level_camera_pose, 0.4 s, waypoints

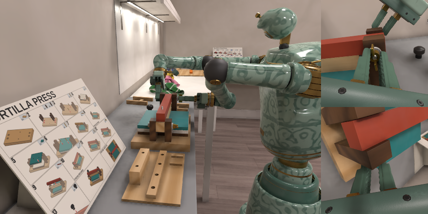R -15 276 1076, -8 76 -64, -10 -65 -76, 14. L 98 276 1061, -99 -1 12, 11 35 93, 15. Base. Camera 397, 0 29 96, 100 1 0
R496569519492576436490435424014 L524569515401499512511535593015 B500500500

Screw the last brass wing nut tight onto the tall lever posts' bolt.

R496569519492576436490436424000 L525569515401501512504596527000
